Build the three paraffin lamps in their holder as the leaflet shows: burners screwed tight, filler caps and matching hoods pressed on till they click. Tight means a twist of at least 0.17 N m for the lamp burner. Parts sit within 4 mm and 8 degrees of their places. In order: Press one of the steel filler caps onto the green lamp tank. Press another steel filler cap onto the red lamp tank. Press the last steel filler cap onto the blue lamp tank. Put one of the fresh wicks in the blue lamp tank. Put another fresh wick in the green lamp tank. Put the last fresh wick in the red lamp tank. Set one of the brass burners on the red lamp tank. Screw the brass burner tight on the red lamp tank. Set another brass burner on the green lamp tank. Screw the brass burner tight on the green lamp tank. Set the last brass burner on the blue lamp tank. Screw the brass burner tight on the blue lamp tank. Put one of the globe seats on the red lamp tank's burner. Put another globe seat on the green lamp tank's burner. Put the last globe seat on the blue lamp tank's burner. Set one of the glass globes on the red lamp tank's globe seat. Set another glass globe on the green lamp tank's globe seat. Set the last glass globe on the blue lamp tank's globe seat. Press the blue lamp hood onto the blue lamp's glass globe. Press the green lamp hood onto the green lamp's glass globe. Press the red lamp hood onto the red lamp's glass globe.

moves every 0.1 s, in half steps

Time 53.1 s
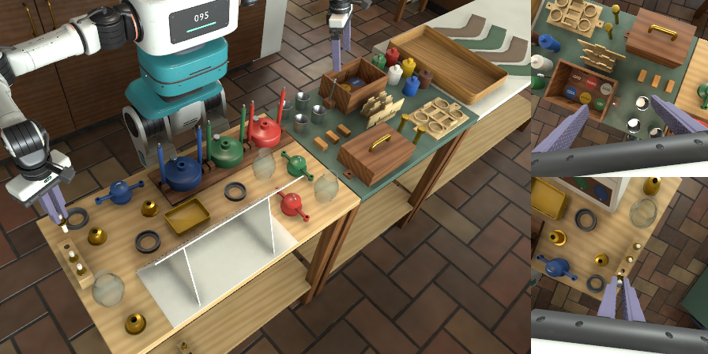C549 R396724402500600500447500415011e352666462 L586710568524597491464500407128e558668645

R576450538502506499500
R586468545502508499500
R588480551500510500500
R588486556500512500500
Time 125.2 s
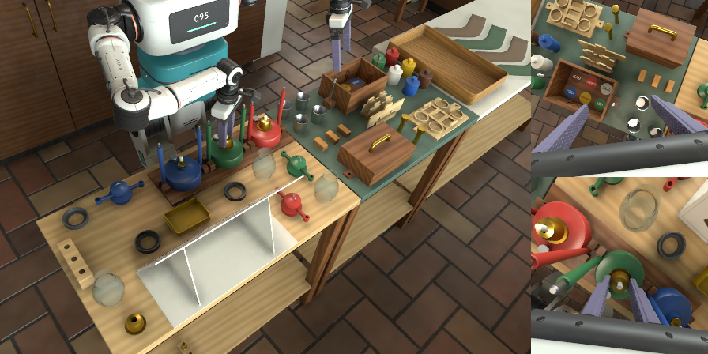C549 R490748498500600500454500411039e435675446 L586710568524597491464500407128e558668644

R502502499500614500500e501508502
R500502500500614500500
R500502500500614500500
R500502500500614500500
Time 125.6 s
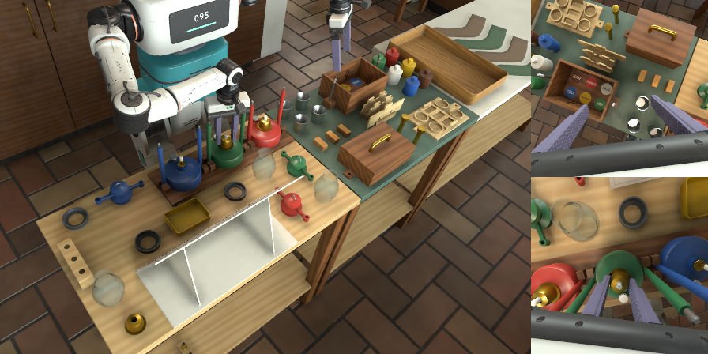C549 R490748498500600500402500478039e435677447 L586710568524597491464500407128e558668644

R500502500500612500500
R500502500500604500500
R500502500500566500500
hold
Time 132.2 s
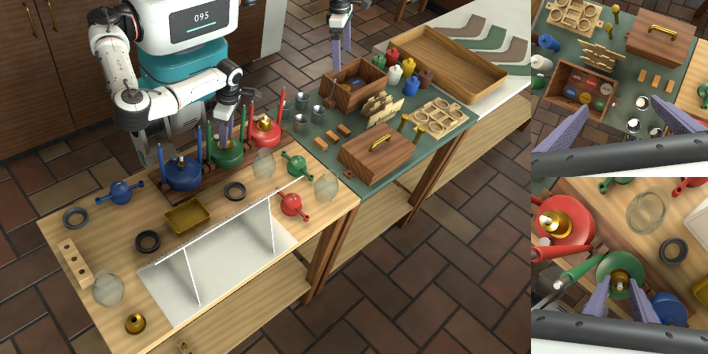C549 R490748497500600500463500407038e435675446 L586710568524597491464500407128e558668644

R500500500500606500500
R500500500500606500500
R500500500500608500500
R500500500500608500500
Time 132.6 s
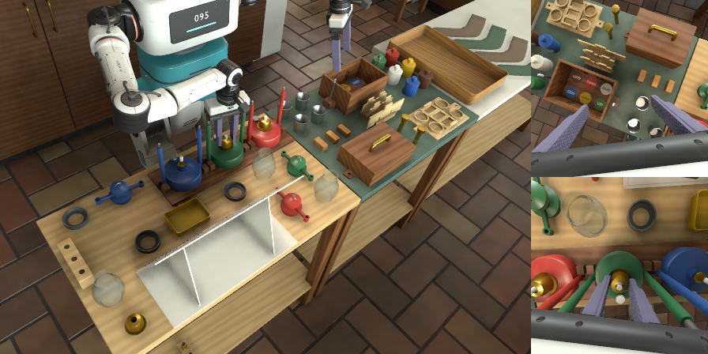C549 R490748497500600500407500464038e435677446 L586710568524597491464500407128e558668645

R500500500500608500500
R500500500500608500500
R500500500500600500500
R500500500500562500500
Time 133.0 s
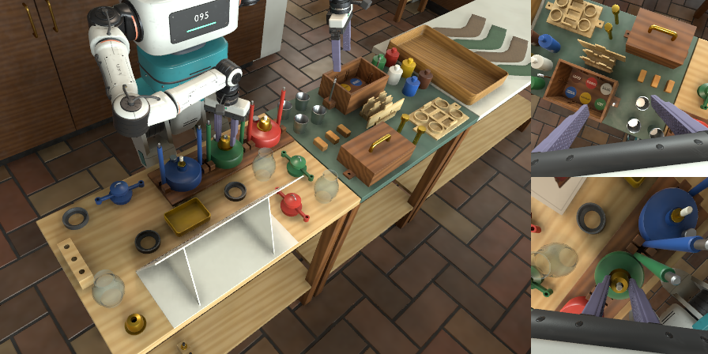C549 R490748497500600500409500542038e434680447 L586710568524597491464500407128e558668645

R501500502500522500500
hold
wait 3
R500500500500500500514
R500500500500500500513
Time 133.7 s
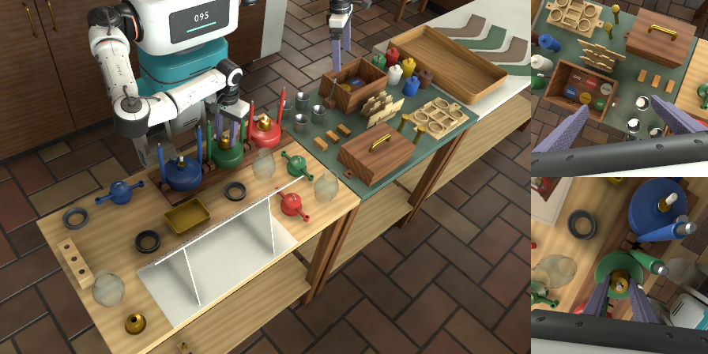C549 R490748497500600500414500550038e434681447 L586710568524597491464500407128e558668645

hold
hold
hold
hold
R500500500500474500500
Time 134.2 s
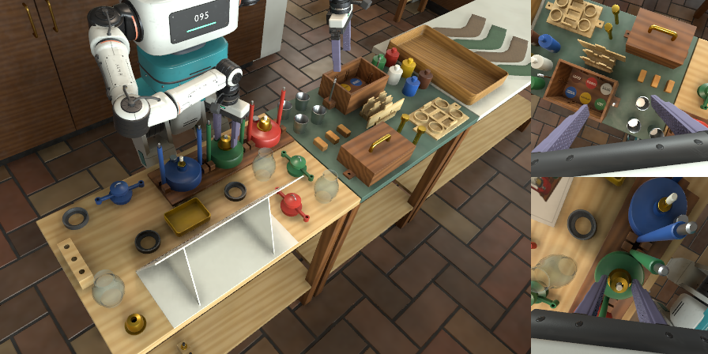C549 R490748497500600500414500550051e434681447 L586710568524597491464500407128e558668645

R500500500500430500500
R500500500500402500500e501478496
R500498500500394500500
R500498500500392500500
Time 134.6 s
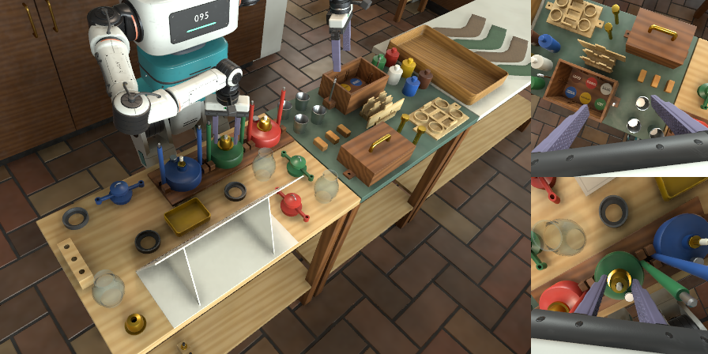C549 R490748497500600500401500487051e435677447 L586710568524597491464500407128e558668644

R500500500500392500500
R500500500500394500500
R500500500500394500500
R500500500500392500500
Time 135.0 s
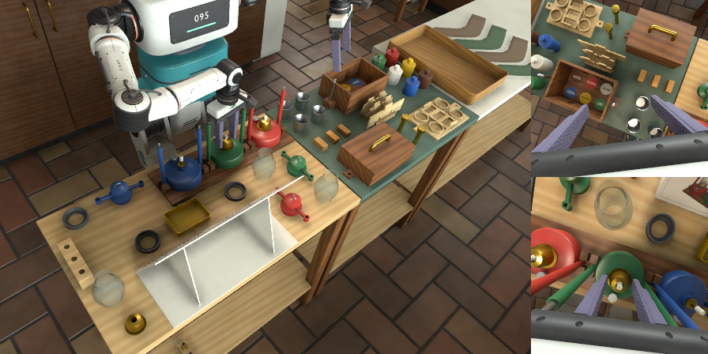C549 R490748497500600500442500418051e435675446 L586710568524597491464500407128e558668644

R500500500500392500500
R500500500500392500500
R500500500500392500500
R500500500502392499500
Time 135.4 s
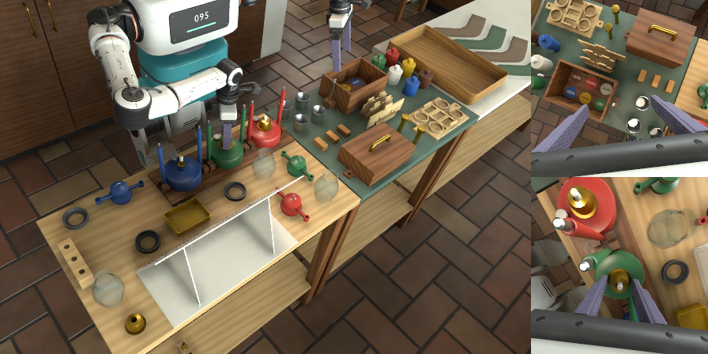C549 R490748497500600499522500402051e436673446 L586710568524597491464500407128e558668644

R500500500502392499500e503484501
R500500500500394500500
R500500500500394500500
R500500500500392500500
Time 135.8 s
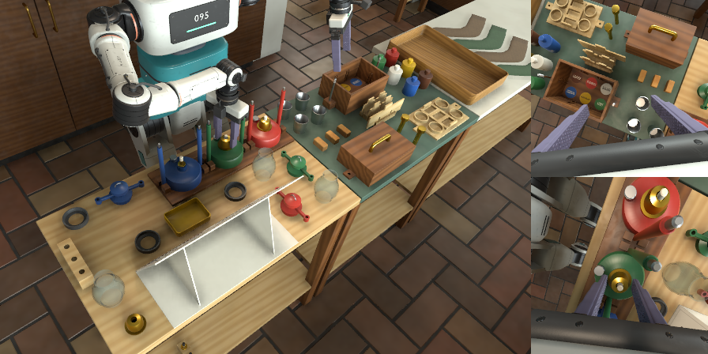C549 R490748498500600500586500450051e436670446 L586710568524597491464500407128e558668644

R500500500500392500500
R500500500500392500500
R500500500500392500500
R500500500500392500500
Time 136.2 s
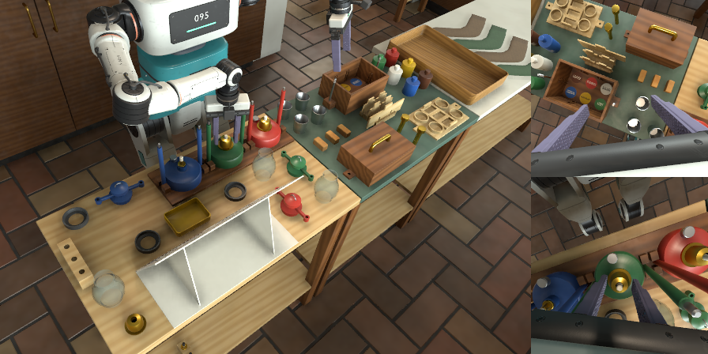C549 R490748497500600500595500530051e436669446 L586710568524597491464500407128e558668644

R500500500500392500500
R500500500500392500500
R500500500500394500500e504486501
R500500500500394500500
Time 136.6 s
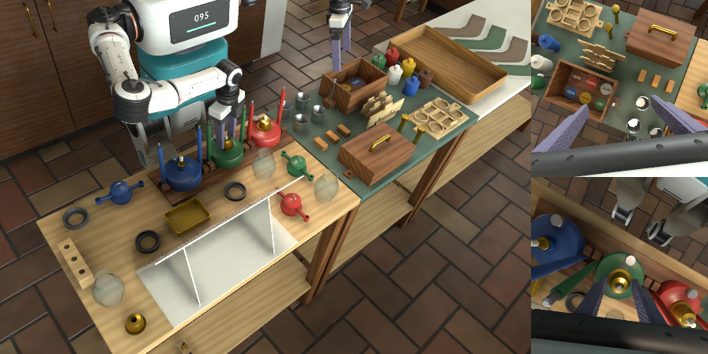C549 R490748497500600500543500590051e436667446 L586710568524597491464500407128e558668644

R500500500500392500500
R500500500500392500500
R500500500500392500500
R500500500500418500483
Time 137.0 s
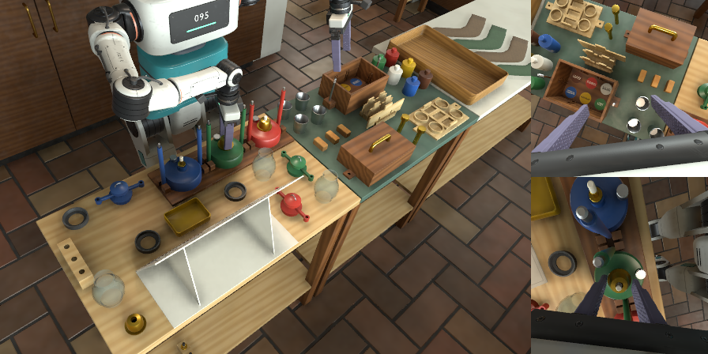C549 R490748498500600501462499592051e436666447 L586710568524597491464500407128e558668644

R500500500499462498500
hold
R499498498498500501500
hold
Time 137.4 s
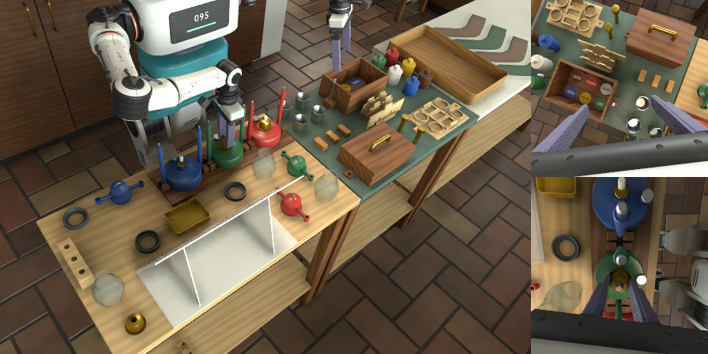C549 R490748497500600500447500585038e436666447 L586710568524597491464500407128e558668645

R502500499500500500500
R500500500500524500500
R500500500500568500495
R500500500500598500500
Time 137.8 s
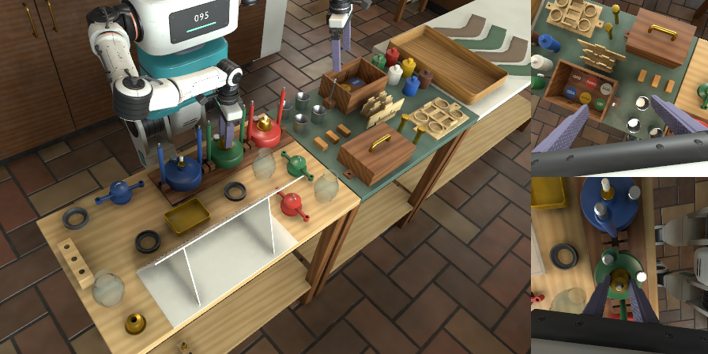C549 R490748497500600500469500595038e436666447 L586710568524597491464500407128e558668645

R500500500500608500500e499502498
R500500500500608500500
R500500500500608500500
R500500500500608500500
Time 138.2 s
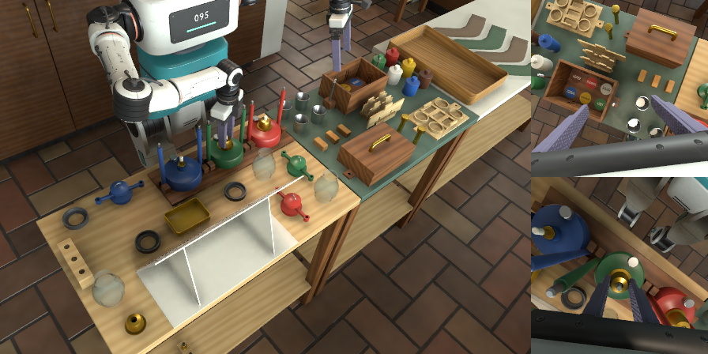C549 R490748497500600500549500587038e436668447 L586710568524597491464500407128e558668645

R500500500500608500500
R500500500500608500500
R500500500500606500500e500500500
R500500500500606500500
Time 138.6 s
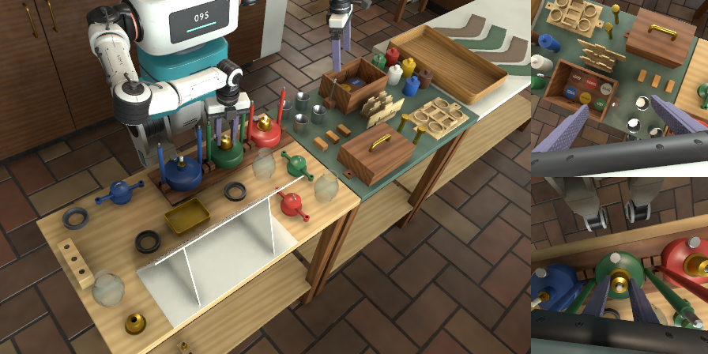C549 R490748497500600500597500523038e436669446 L586710568524597491464500407128e558668645

R500500500500608500500
R500500500500608500500
R500500500500608500500
R500500500500608500500
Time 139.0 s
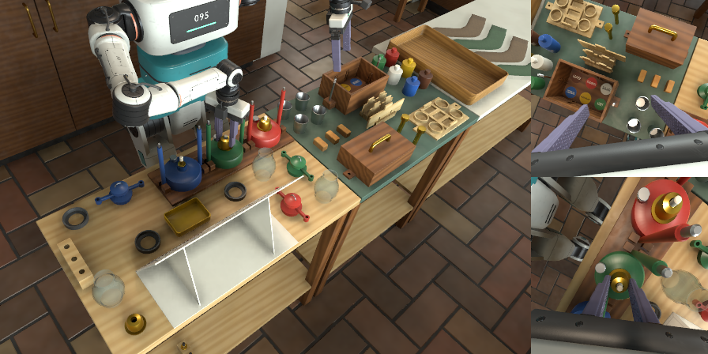C549 R490748497500600500583500444038e436671446 L586710568524597491464500407128e558668644

R500500500500608500500
R500500500500608500500
R500500500500608500500
R500500500500608500500e497504499
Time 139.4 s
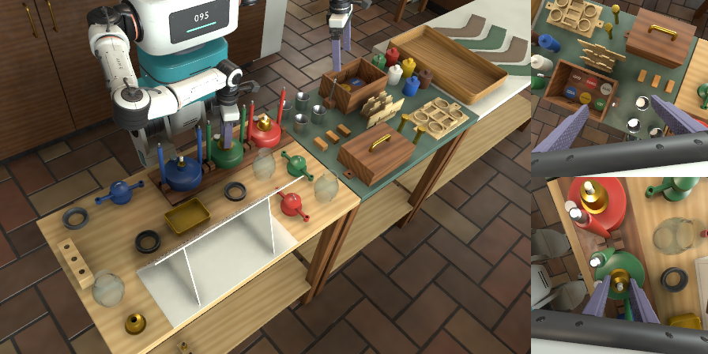C549 R490748497500600500515500401038e435674446 L586710568524597491464500407128e558668644

R500500500500608500500
R500500500500606500500
R500500500500606500500
R500500500500608500500
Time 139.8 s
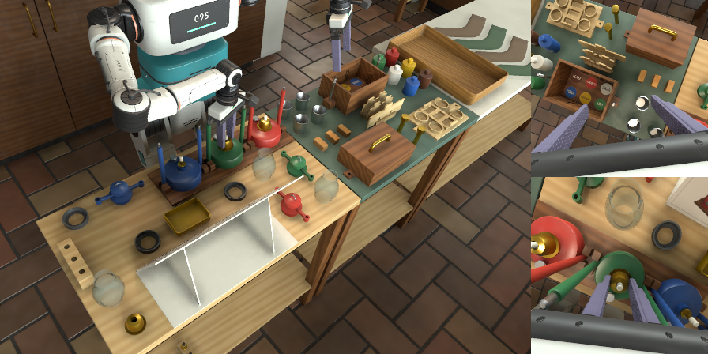C549 R490748497500600500438500422038e435676446 L586710568524597491464500407128e558668644

R500500500500608500500
R500500500500608500500
R500500500500608500500e501506502
R500500500500608500500
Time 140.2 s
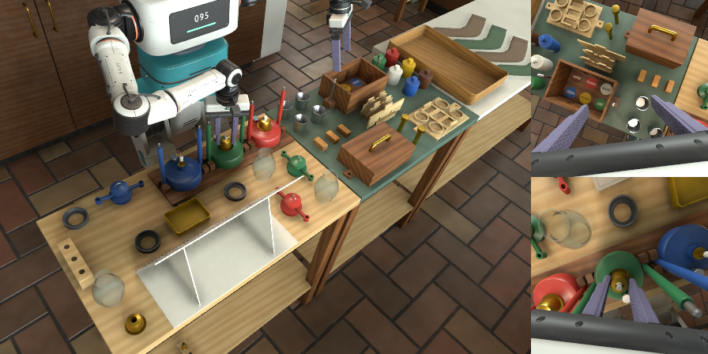C549 R490748497500600500400500493038e434678447 L586710568524597491464500407128e558668644

R500500500500608500500
R500500500500584500500
R500500500500538500500
hold
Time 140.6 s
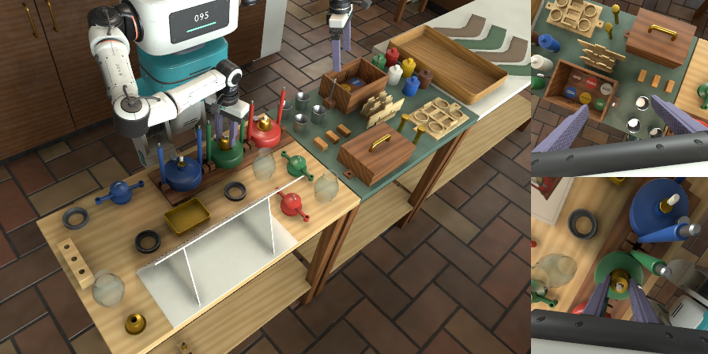C549 R490749497500600500413500549038e434681447 L586710568524597491464500407128e558668644

R500500500500502500500
hold
hold
R500500500500498500514
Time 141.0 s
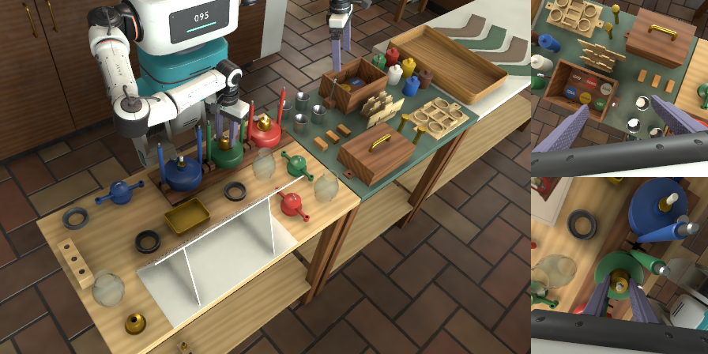C549 R490749497500600500413500550038e434681447 L586710568524597491464500407128e558668645

hold
hold
hold
hold
hold
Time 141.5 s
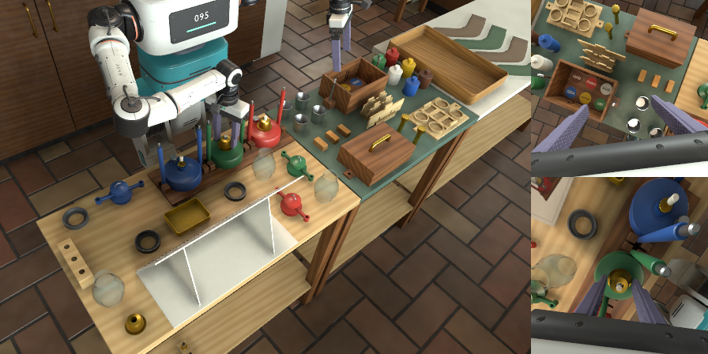C549 R490749497500600500413500549052e434681447 L586710568524597491464500407128e558668645

R500498500500474500500
R500498500500428500500
R501500502500398500500
R500500500500388500500
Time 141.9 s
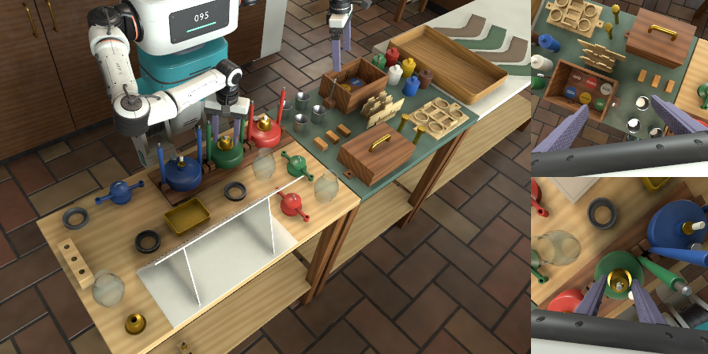C549 R490748498500600500400500505052e434679447 L586710568524597491464500407128e558668645

R500500500500386500500
R500500500500386500500e501482497
R500500500500386500500
R500500500500388500500
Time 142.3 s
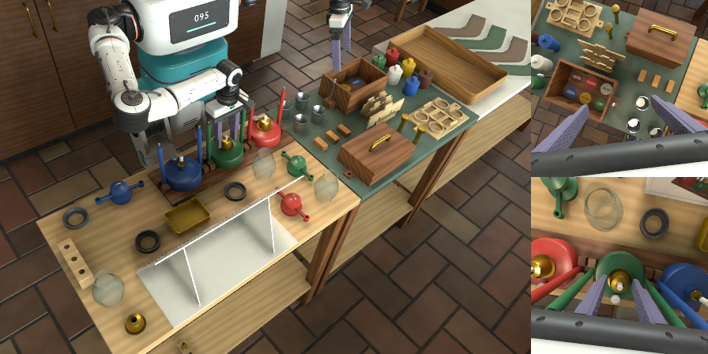C549 R490748497500600500432500426052e435676446 L586710568524597491464500407128e558668644

R500500500500388500500
R500500500500386500500
R500500500500386500500
R500500500500386500500
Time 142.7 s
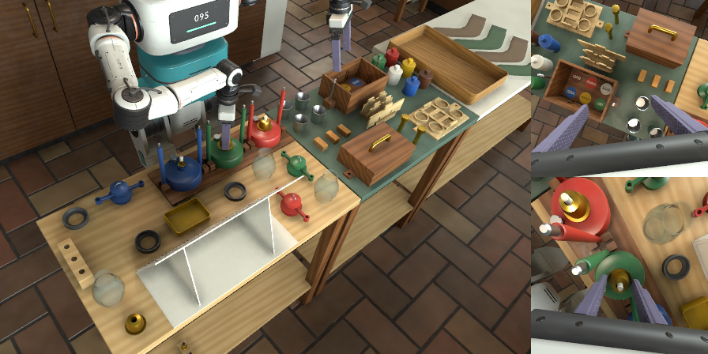C549 R490748497500600500513500401052e435674446 L586710568524597491464500407128e558668644

R500500500500386500500
R500500500500388500500e502484499
R500500500500388500500
R500500500500386500500
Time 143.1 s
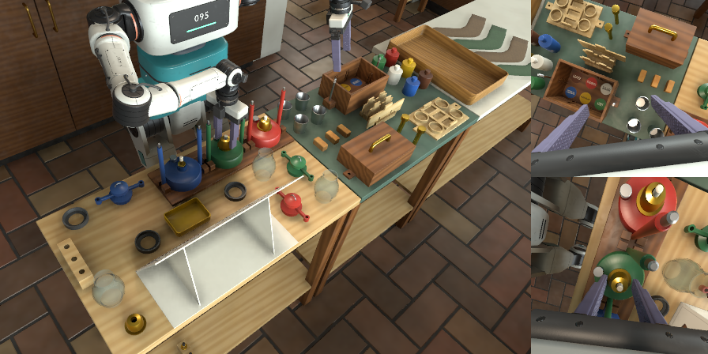C549 R490748497500600500584500446052e436671446 L586710568524597491464500407128e558668644

R500500500500386500500
R500500500501386502500
R500500500501386502500
R500500500500388500500
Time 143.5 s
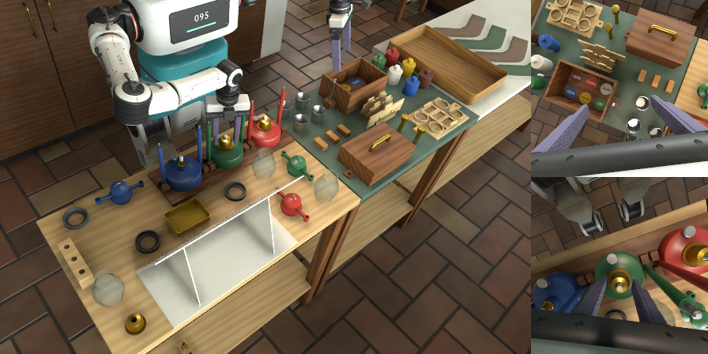C549 R490748497500600500595500530052e436669446 L586710568524597491464500407128e558668644

R500500500500414500482
R500500500500458500500
hold
hold
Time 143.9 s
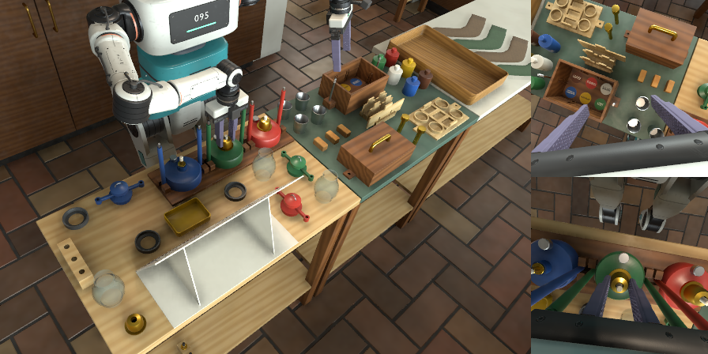C549 R490749497500600500576500565038e436669446 L586710568524597491464500407128e558668644

hold
hold
R500500500500524500495
R500500500500566500500e500500500
R500500500500594500500
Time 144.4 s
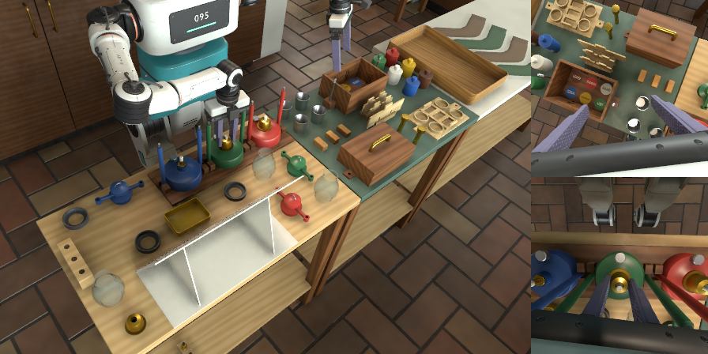C549 R490749497500600500589500545038e436669446 L586710568524597491464500407128e558668644

R500500500500600500500
R500500500500602500500
R500500500500602500500
R500500500500602500500
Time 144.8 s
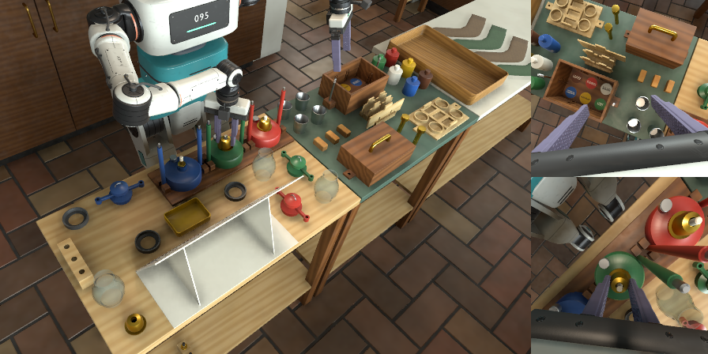C549 R490749497500600500595500469038e436671446 L586710568524597491464500407128e558668644

R500498500500602500500e497502499
R500498500500602500500
R500498500500602500500
R500498500500602500500
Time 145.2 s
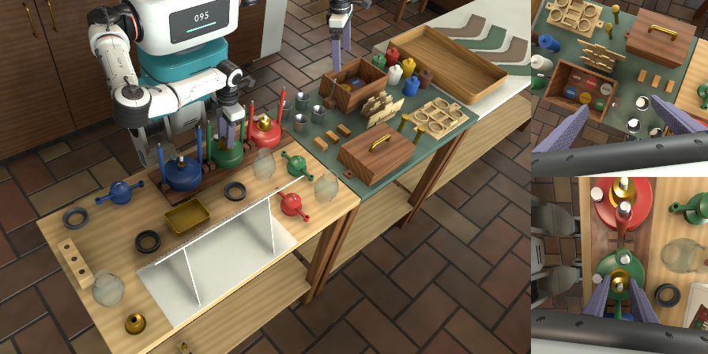C549 R490749497500600500546500411038e435672446 L586710568524597491464500407128e558668644

R500500500500602500500
R500498500500602500500
R500498500500602500500
R500498500500594500500e500502500
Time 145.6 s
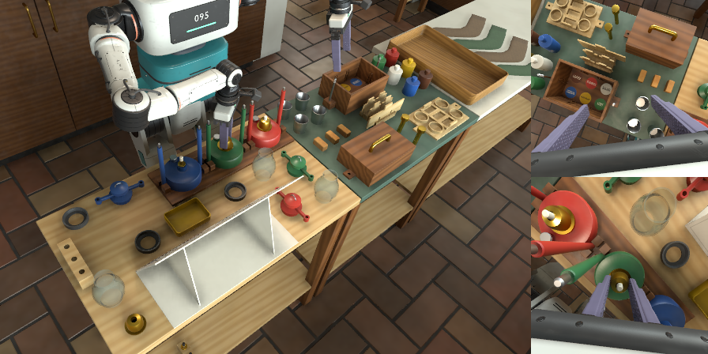C549 R490749497500600500470500405038e435675446 L586710568524597491464500407128e558668644

R500498500500580500500
R500498500500566500500
R500498500500554500500
R500498500500544500500
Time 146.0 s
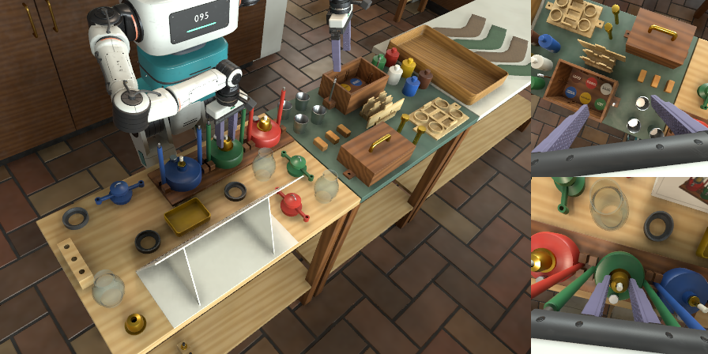C549 R490749497500600500427500431039e435676446 L586710568524597491464500407128e558668644

R500500500500534500500
R500500500500522500500
hold
hold
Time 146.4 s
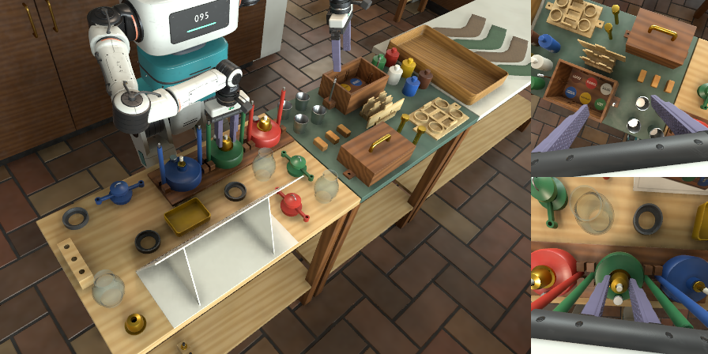C549 R490749497500600500417500445039e435676446 L586710568524597491464500407128e558668644

R499500503501502502515
R499500503503502501512
hold
R499500503500500500500
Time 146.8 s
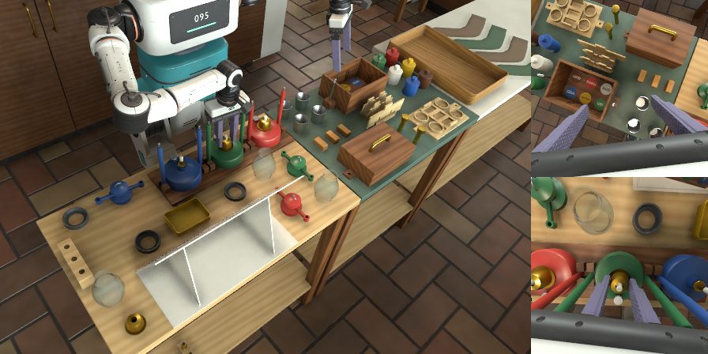C549 R490749497500600500416500445047e435677446 L586710568524597491464500407128e558668644

hold
R500500500
hold
hold
R500484500
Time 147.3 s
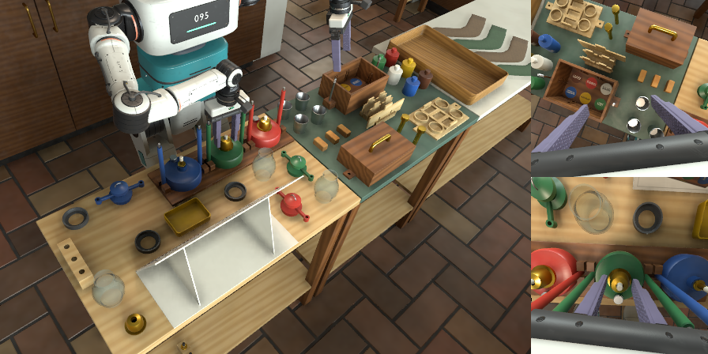C549 R490748497500600500416500445051e435677447 L586710568524597491464500407128e558668644

R501466497
R507440489500504500500
R517418480503508501500
R527418462503516501500
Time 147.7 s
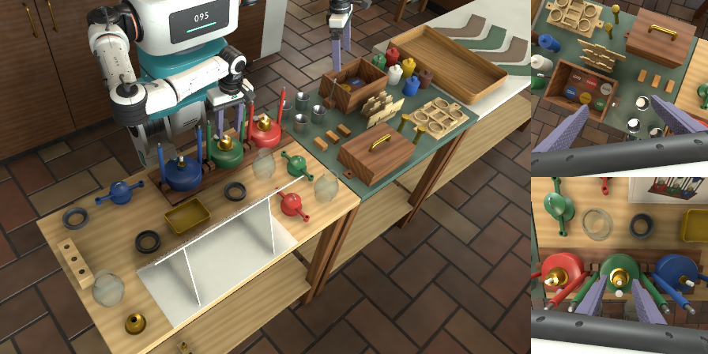C549 R493734494500600501414500449051e435670446 L586710568524597491464500407128e558668644

R534432443503524503504
R526452424506532504500
R511466410507540502500
R488476405509548501500
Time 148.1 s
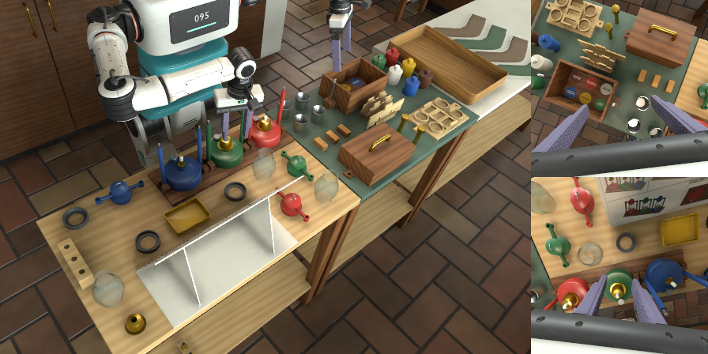C549 R497723477498600506403500474055e430665444 L586710568524597491464500407128e558668644

R471482404509552501503
R461484406509556501500
R456482409510560499500
R456482409510564499500
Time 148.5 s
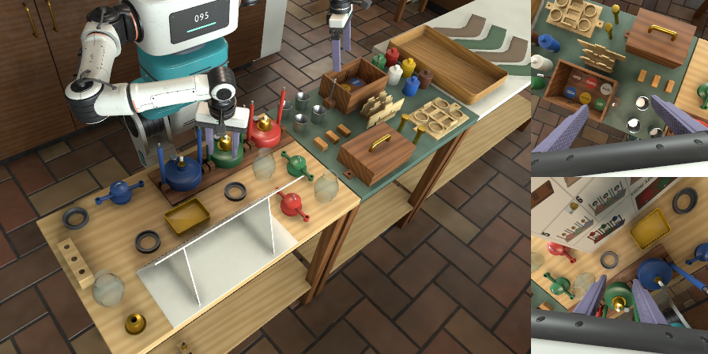C549 R488719456503599514402501519054e414665441 L586710568524597491464500407128e558668645

R455482407510566499500
R457482407511568496505
R459482406510568492500
R459482406508568493500e437492508
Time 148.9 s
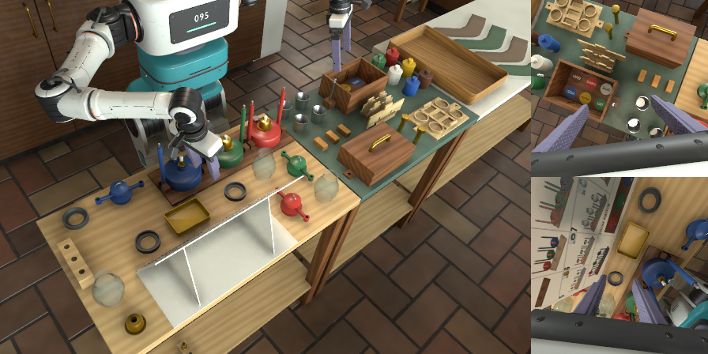C549 R478715435516597518425500566059e398665441 L586710568524597491464500407128e558668645

R458482404508570491500 Le500500500
R459480402505570490497
R459482402505568490500
R457484400505568488500
